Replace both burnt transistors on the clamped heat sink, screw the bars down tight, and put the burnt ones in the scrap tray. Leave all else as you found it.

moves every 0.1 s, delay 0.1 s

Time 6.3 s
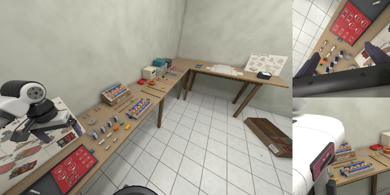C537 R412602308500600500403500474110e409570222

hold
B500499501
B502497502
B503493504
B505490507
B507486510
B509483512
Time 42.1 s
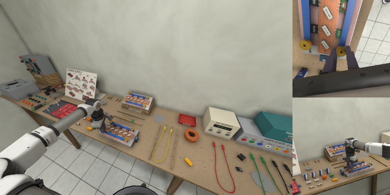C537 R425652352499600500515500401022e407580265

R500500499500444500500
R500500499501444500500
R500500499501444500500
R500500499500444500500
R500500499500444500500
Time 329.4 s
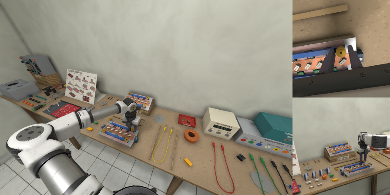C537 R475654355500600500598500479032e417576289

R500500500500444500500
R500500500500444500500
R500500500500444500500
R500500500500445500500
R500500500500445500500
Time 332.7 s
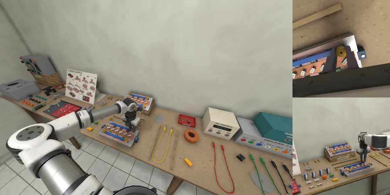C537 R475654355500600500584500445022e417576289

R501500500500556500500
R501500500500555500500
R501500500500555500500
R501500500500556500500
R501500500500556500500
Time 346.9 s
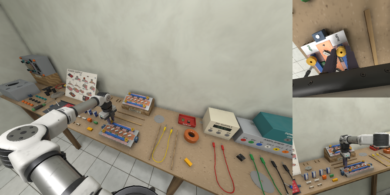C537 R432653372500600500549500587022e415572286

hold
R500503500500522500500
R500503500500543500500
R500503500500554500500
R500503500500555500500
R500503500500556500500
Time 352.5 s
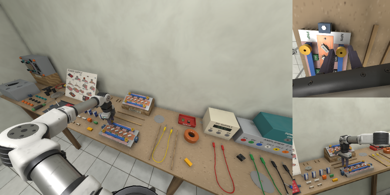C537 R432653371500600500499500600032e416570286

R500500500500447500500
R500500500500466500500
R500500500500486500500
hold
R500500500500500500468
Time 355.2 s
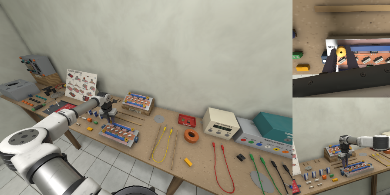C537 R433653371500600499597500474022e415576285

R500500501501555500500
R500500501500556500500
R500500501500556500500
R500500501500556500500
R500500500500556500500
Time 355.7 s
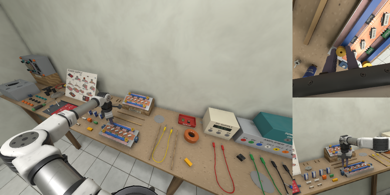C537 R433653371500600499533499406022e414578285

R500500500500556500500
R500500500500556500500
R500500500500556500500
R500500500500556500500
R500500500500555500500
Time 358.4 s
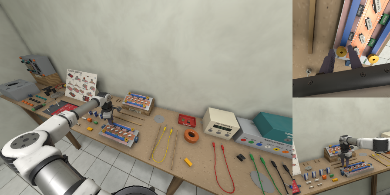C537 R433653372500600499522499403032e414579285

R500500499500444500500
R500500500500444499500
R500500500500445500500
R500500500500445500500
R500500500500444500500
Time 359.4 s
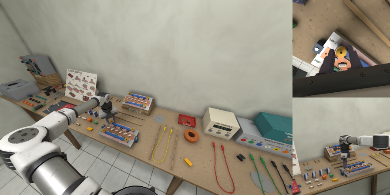C537 R433653372500600500581500558032e415574286

R500500500500444500500
R500500500500445500500
R500500500500445500500
R500500500500444500500
R501499500500444500500e501495499
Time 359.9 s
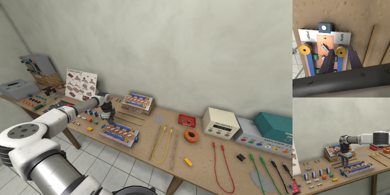C537 R432654372500600500498500600032e416570286

R500500500500448500500
R499500500500466500500
R500500500500486500500
hold
R500500500500500500468
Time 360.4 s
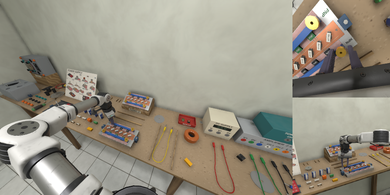C537 R433653372500600500434500575032e417568286

hold
hold
hold
hold
hold
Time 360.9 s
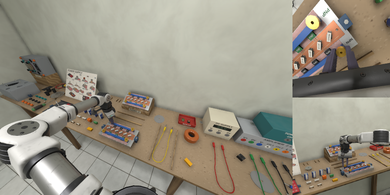C537 R433653372500600500434500575022e417568287

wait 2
R500500500500522500500
R500500500500544500500
R500500500500555500500
R500500500500555500500
R500500500500556500500
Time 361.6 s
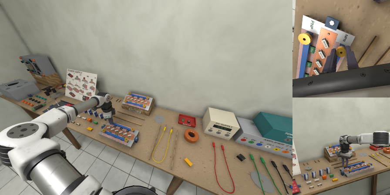C537 R433653371500600500486500599022e416570286

R500500500500556500500
R500500500500556500500
R500500500500556500500
R500500500500556500500
R500500500500556500500
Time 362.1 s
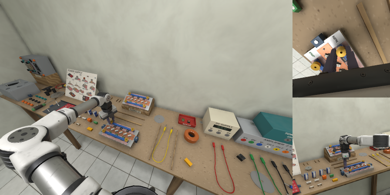C537 R433653371500600500574500567022e415574286

R500500500500556500500
R500500500500556500500
R500500500500556500500
R500500500500556500500
R500500500500556500500
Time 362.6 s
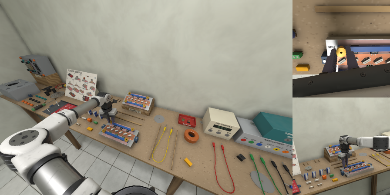C537 R433653371500600499597500475022e415576285

R500500500500556500500
R500500500500556500500
R500500500500556500500
R500500500500556500500
R500500500500556500500
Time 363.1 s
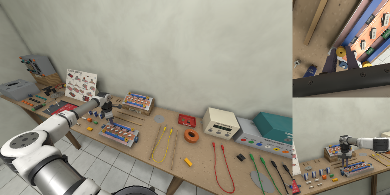C537 R433653371500600499533499406022e414579285

R500500500500556500500
R499500500500556500500
R499500500500556500500
R499500500500555500500
R500500500500555500500
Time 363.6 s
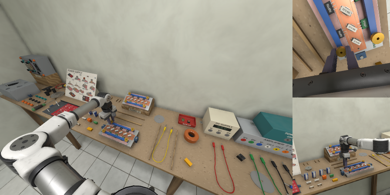C537 R433654371500600500440500420022e414580285

R500500501500556500500
R500500501500556500500
R499500501500552500510
R499500500500534500500
R500500500500514500500
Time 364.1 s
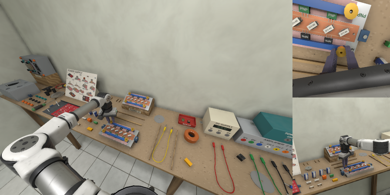C537 R433654371500600500400500501022e414582284

hold
hold
R500500501500500500500
hold
R500500500
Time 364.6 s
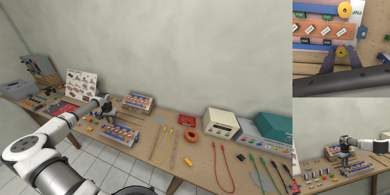C537 R433653372500600500400500506032e414582284

hold
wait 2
R500500500500478500500
R500500500500456500500
R500500500500445500500
R500500500500445500500
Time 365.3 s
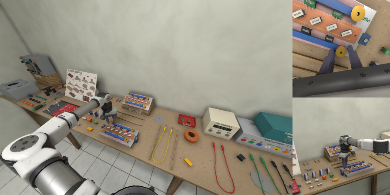C537 R433654372500600500405500468032e414581284

R500500500500444500500
R500500500500444500500
R500500500500444500500
R500500500500444500500
R500500500500444500500e500501500
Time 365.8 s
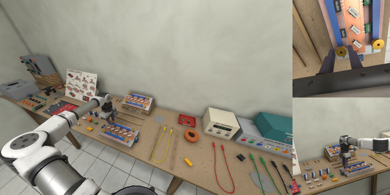C537 R433654372500600499474499404032e414580285

R500500500500444500500
R500500500501444500500
R500500500501445500500
R500500500500445500500
R500500500500444499500
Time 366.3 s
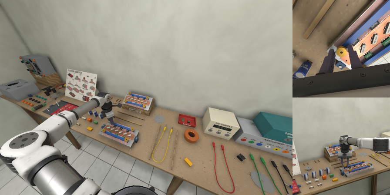C537 R433653372500600500565500424032e414579285

R500500500500444500500
R500500499500444500500
R501500500500444500500
R500500500500444500500
R500500500500444500500
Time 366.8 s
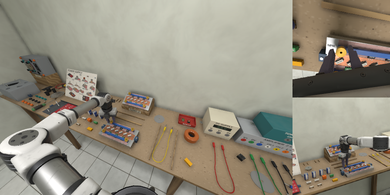C537 R433653372500600500599500513032e415576285

R499500500500444500500
R500500500500444500500
R500500500500445500500
R500500500500445500500
R500500500500444500500
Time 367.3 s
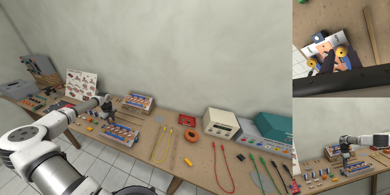C537 R432654371500600500545500589032e415573286

R501500500500444500500
R500500500500444500500
R500500500500444500500
R500500500500448500500e501496500
R500500500500466500500
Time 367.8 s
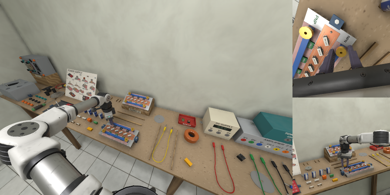C537 R433654372500600500451500587032e417569286

hold
hold
R500500500500500500468
hold
hold
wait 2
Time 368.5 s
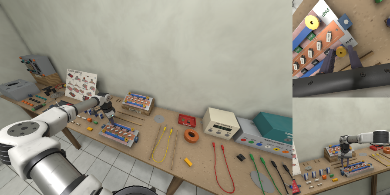C537 R433654372500600500434500575025e417569286

hold
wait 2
R500500500500522500500
R500500500500544500500
R500500500500555500500
R500500500500555500500
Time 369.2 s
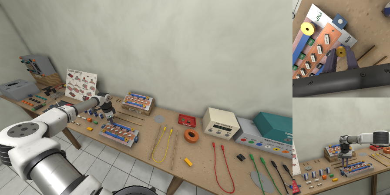C537 R433654371500600500458500591022e416570286

R500500500500556500500
R500500500500556500500
R500500500501556500500
R500499500501556500500
R500500500500556500500
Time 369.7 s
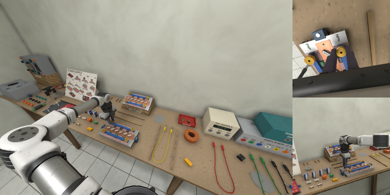C537 R433654371501600500552500586022e415573286

R500500500500556500500
R500499500500556500500
R500499500500556500500
R500499500500556500500
R500499500500556500500
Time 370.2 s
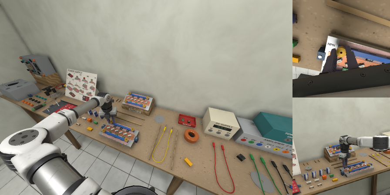C537 R433654371500600499600500504022e415576285

R500499500500556500500
R500499500500555500500
R500499500500555500500
R500499500500556500500
R500499500500556500500
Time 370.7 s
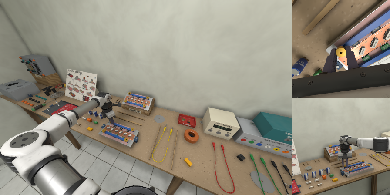C537 R433654371500600499560499420022e414579285

R500499500500556500500
R500499500500556500500
R500499500500556500500
R500499500500556500500
R500499500500556500500
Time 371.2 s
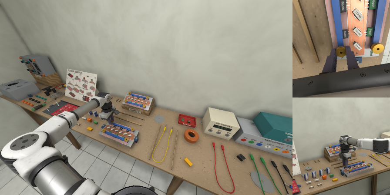C537 R433654371500600500466499406022e414580285

R500499500500556500500
R500499500500556500500
R500499500500556500500
R500499500500552500510
R500499500500534500500
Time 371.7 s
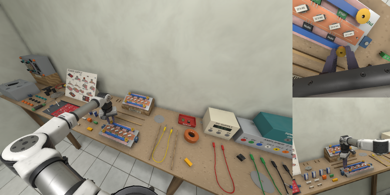C537 R433654371500600500403500476022e414582284

R500499500500514500500
hold
R500501500500500500500
hold
hold
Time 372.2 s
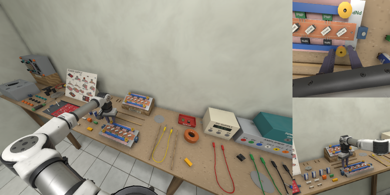C537 R433654371500600500400500506032e414582284

R500500500
hold
R500500500500496500500
R500500500500478500500
R500500500500458500500
R500500500500447500500
R500500500500445500500
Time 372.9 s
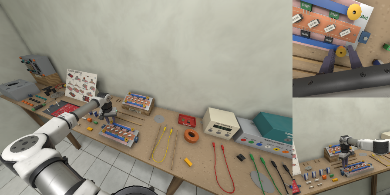C537 R433654371500600500403500477032e414582284

R500500500500444500500
R500500500500444500500
R500500500500444500500
R500500500500444500500
R500500500500444500500
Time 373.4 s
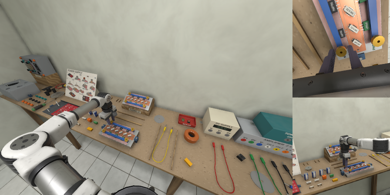C537 R433654372499600500464499407032e414580285

R500500500501445500500e500499500
R500500500501445500500
R500500500500444499500
R500499500500444499500
R500500500500444500500
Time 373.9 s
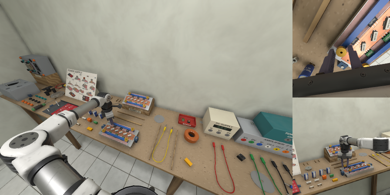C537 R433653372500600500558500418032e414578285

R500500500500444500500
R500500500500444500500
R500500500500444500500
R500500500500444500500
R500500500500444500500e500497499
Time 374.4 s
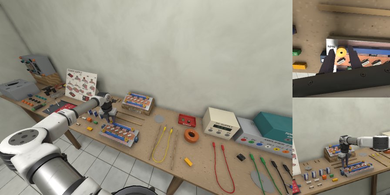C537 R433653372500600500600500503032e415576285

R500500500500444500500
R500500500500445500500
R500500500500445500500
R500500500500444500500
R500500500500444500500
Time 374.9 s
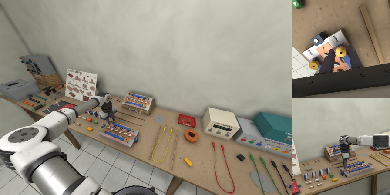C537 R433654372500600500554500584032e415574286

R500500500500444500500
R501500500500444500500
R500500500500444500500
R500500500500448500500
R500500500500466500500
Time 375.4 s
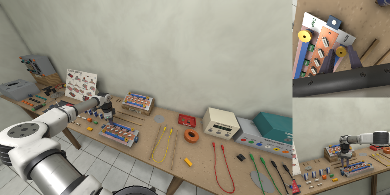C537 R433654372500600500459500591032e416569286

R500500500500486500500e499501498
hold
R500500500500500500468
hold
hold
